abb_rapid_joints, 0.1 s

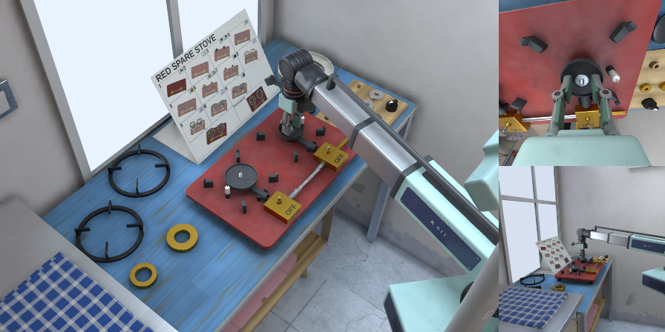R joints -28 97 139 139 0 -97 -10, 697 342 93, 0 0 -100, 62 -79 0, 34. Torso joints 536. Base. Camera -433 630 1241, 65 -9 -75, -14 -99 0
MoveAbsJ [-27.8,97.3,138.9,138.9,-0.1,-97.3,-10.2], vmax, fine, tool0;
g_MoveTo 34.0;
Set_torso [536.2];
Set_base [0.0,0.0,0.0];

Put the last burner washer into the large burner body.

MoveAbsJ [-27.5,98.1,139.8,139.8,0.0,-98.0,-10.5], vmax, fine, tool0;
Set_base [-0.2,0.1,0.0];
